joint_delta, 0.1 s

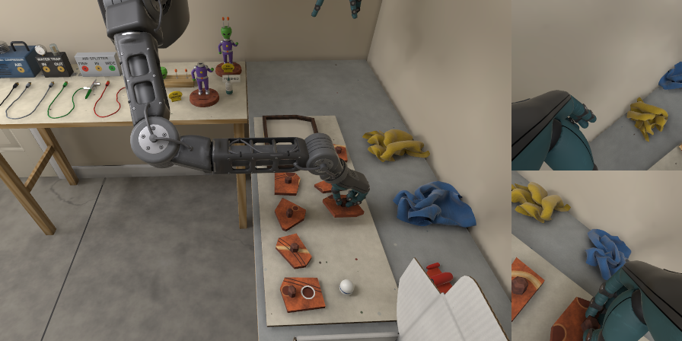R joints 14 50 -18 86 53 -51 -3, 572 -431 77, 0 0 -100, 98 18 0, 9, tips 15 30 124, 23 56 125, 5 52 124, -10 42 57. L joints 89 23 -74 105 57 -97 75, 532 3 412, 0 0 -100, -100 0 0, 96, tips 15 12 123, 21 -106 124, 4 -106 125, -13 -107 122. Torso joints 595. Base. Camera 362 -1014 762, -4 71 -71, 100 6 0

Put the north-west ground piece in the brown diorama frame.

R504508501510515490488491t501512497i499492498m500495497r500500500 B500500500
